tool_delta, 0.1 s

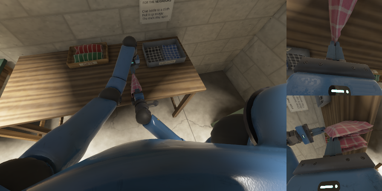R -37 612 366, -17 44 88, 12 90 -42, 3. L -74 623 539, 0 100 0, -98 0 -19, 4. Base. Camera 770, 0 88 48, 100 0 0

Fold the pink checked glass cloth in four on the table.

R494502501500499496499 L500506502503500500497 B500500500
